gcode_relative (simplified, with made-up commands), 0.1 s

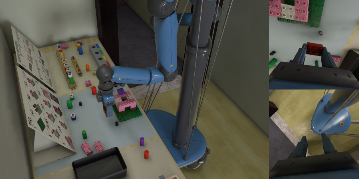R 72 -219 88, -19 -1 -98, -9 100 0, 46. L 299 342 98, -1 4 -100, -49 87 4, 46. Base. Camera 50 1237 1056, 10 -74 -67, -99 -13 0

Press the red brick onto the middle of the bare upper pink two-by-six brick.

T2 G91 G1 X-12.1 Y-17.1 Z5.9 A-0.1 B-0.1 C0.2 S36.2
